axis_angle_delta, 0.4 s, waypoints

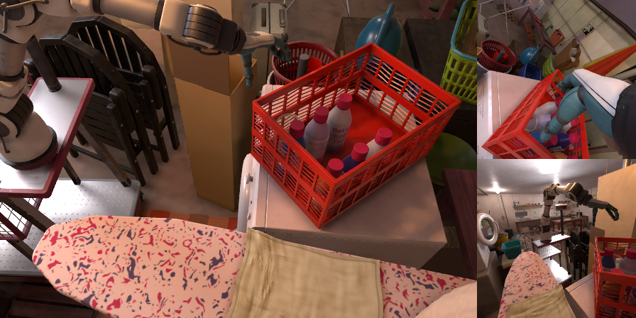R 1011 -63 319, 34 -4 -94, 69 69 22, 96, tips 15 -12 123, 21 105 124, 4 105 125, -12 106 121. Camera 975 -815 930, -3 60 -80, 100 4 -1

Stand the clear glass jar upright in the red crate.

done
